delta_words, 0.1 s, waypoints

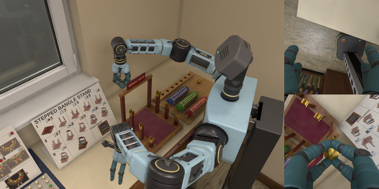R -104 819 1009, 1 100 -1, -100 1 3, 0, tips 19 -6 130, 19 5 131, -19 6 130, -19 -7 131. L -76 919 579, 0 100 0, 43 0 90, 112, tips 19 66 131, 19 -66 131, -19 -66 131, -19 66 131. Base. Camera 1174, 0 66 75, 100 0 0

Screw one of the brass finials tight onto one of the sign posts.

R left 4 down 2 away 2 tipleft 1 open 1t499507497i500486493m500489494r500512494 L right 1 away 1 B500500500
